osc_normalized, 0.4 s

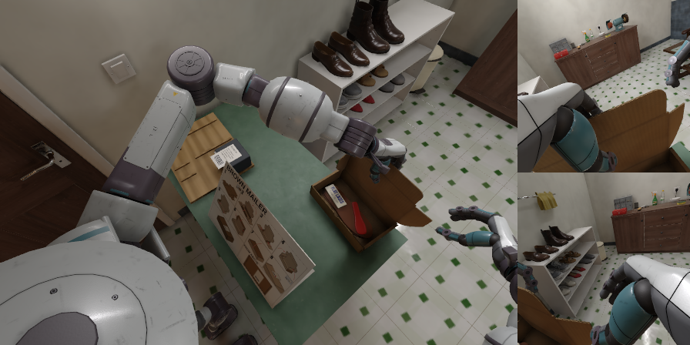R 842 -220 1017, -4 68 -73, 100 5 -1, 51, tips 21 22 153, 30 94 154, 6 94 154. L 829 0 1026, 4 -23 -97, -99 11 -7, 44, tips 22 -25 153, 29 -90 155, 6 -88 155. Base. Camera 306 -97 1735, 26 44 -86, 79 -61 -7

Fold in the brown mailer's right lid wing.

[0.244, 0.177, -0.182, 0.128, 0.023, 0.131, 0.13, 0.000, 0.000, 0.000, 0.000, 0.000, 0.000, 0.000, 0.000, 0.000, -0.004, -0.057, -0.011, 0.006, -0.001, 0.003, 0.43, 0.001, -0.027, -0.003, 0.000, 0.012, -0.003, 0.000, 0.005, -0.006, 0.000, 0.000, 0.000]
